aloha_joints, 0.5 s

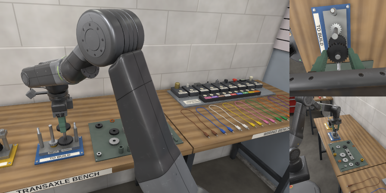R joints -34 37 72 0 71 -54, 551 250 105, 0 0 -100, 100 -3 0, 48. Torso joints 429. Base. Camera -138 215 564, 82 -36 -45, -38 -92 6
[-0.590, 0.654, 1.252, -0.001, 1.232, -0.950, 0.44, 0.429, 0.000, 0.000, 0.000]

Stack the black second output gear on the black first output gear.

[-0.590, 0.713, 1.313, -0.002, 1.110, -0.949, 0.35, 0.429, 0.000, 0.000, 0.000]
